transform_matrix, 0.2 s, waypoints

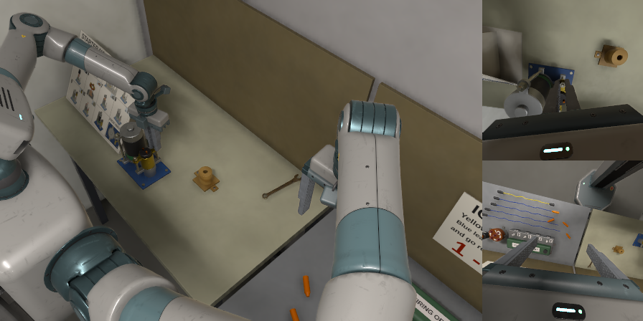R 424 -428 537, 0 0 -100, 0 100 0, 128. L 523 310 124, 0 1 -100, 23 -97 -1, 13. Base. Camera 11 -585 1202, 47 45 -76, 69 -72 1
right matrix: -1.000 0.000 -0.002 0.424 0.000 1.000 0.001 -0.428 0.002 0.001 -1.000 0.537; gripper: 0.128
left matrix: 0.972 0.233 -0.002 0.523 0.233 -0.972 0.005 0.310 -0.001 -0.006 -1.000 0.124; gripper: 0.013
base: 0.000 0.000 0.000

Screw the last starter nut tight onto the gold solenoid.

right matrix: -1.000 0.000 -0.002 0.424 0.000 1.000 0.002 -0.428 0.002 0.002 -1.000 0.537
left matrix: 0.827 0.563 -0.004 0.523 0.563 -0.827 0.005 0.310 0.000 -0.006 -1.000 0.124; gripper: 0.000
